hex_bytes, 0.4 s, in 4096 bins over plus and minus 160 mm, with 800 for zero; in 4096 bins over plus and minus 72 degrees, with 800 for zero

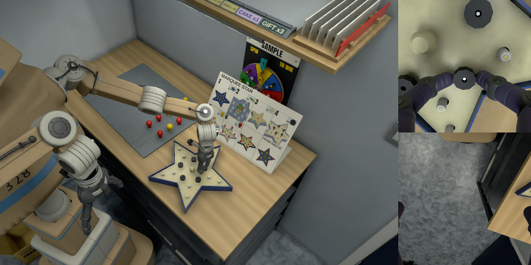R -244 754 364, 0 100 0, 41 0 91, 126, tips 0 -74 146, 0 74 147. L 38 1114 721, 0 100 0, 52 0 86, 22, tips 0 20 145, 0 -19 146. Base. Camera 1158, 1 77 64, 100 -1 0

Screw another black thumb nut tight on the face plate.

7FD8047FF8008008000008008008008008008007EE7FB78E7F8808757CCC8008008008007F0809800800800
